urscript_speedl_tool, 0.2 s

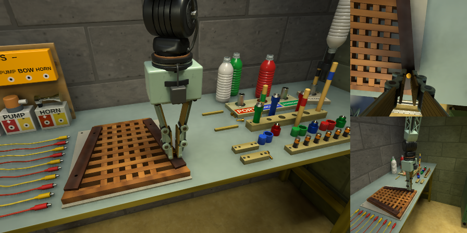R -9 367 457, 0 100 1, 97 0 24, 12. Base. Camera 429, -1 50 87, 100 2 0

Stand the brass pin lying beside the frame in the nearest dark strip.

speedl(in_tool([0.000, 0.000, 0.000, 0.00, 0.00, 0.00]), a=5)
rq_move(255)
set_base([0.000, 0.000, 0.00])
